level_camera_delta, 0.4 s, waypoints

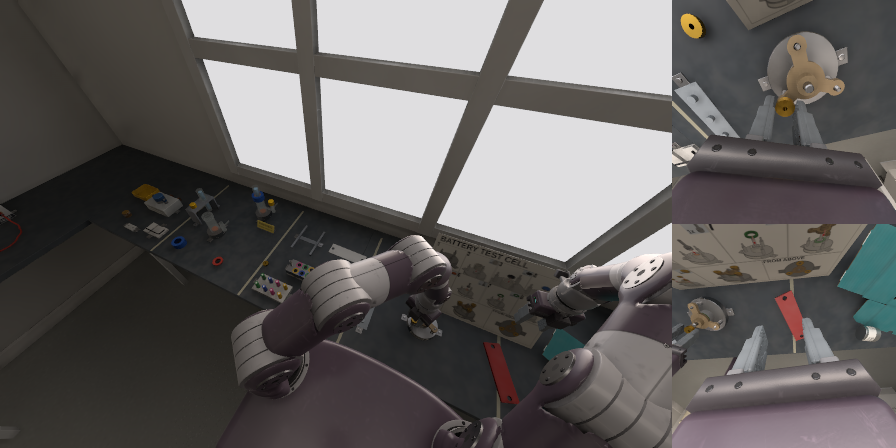R 555 687 234, -1 100 -1, 94 0 -33, 50. L 276 835 295, -1 100 0, 57 0 -82, 28. Base. Camera 913, 0 75 66, 100 0 0

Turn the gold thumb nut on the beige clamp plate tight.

R501500500 L501493500500473500504 B500500500
